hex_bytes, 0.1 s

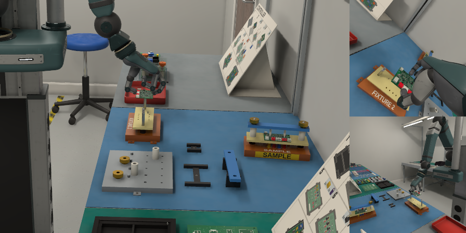R -67 567 1634, -3 100 -1, 100 3 1, 28, tips 15 17 108, 16 77 109, 7 45 63. Base. Camera 679, 1 36 93, 100 -4 0

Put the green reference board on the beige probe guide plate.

8038048ED7F17FF7E6DBB800800800800800800800800800800800800
